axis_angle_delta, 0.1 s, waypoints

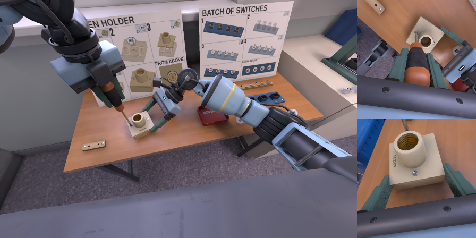R 493 71 27, -31 76 -57, 93 38 0, 86. L 467 135 182, 0 -1 -100, 64 -76 0, 29. Camera 224 -9 426, 54 -7 -84, -13 -99 0

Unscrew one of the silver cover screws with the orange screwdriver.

right position: 0.0 -0.1 0.1; rotation: 0.06 -0.92 -0.39 0.1; gripper: 7.7
left position: 0.0 0.0 0.5; rotation: 0.00 0.00 -1.00 35.2; gripper: 0.0
